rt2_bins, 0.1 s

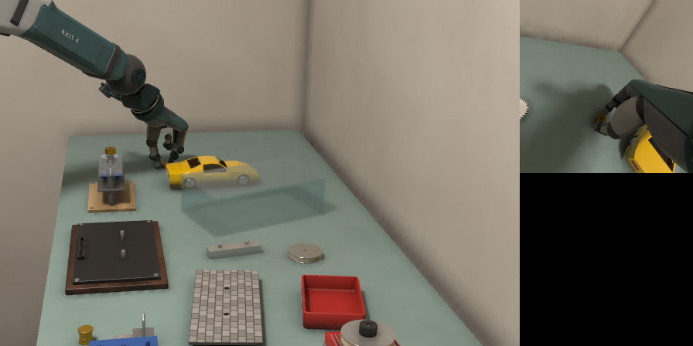R 633 -404 15, 11 10 -99, 66 -75 0, 8, tips 15 30 124, 15 61 126, 6 45 62. Base. Camera -869 -650 512, 95 3 -32, 4 -100 3

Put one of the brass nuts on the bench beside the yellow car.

0 128 128 128 128 128 128 226 128 126 128 128 130 128 128 128 128 128 128 128
